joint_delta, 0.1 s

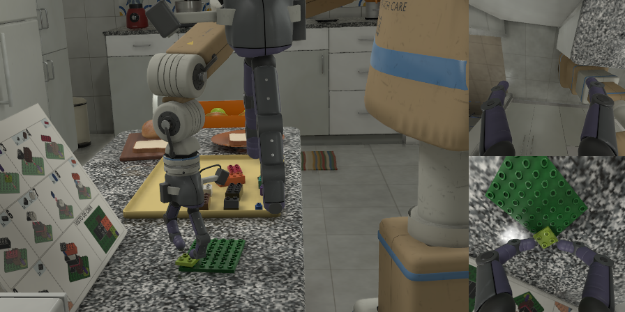R joints 79 -4 -112 56 -66 2 34, 420 -85 26, 0 0 -100, -47 88 0, 33, tips 0 -26 131, 0 24 131. L joints 142 -11 124 113 49 38 -101, 334 426 323, 0 0 -100, 0 -100 0, 126, tips 0 75 146, 0 -74 147. Torso joints 530. Base. Camera 383 944 473, -5 -96 -26, -100 6 -4

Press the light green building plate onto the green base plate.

R495504513497492491538503t500499500i500502500
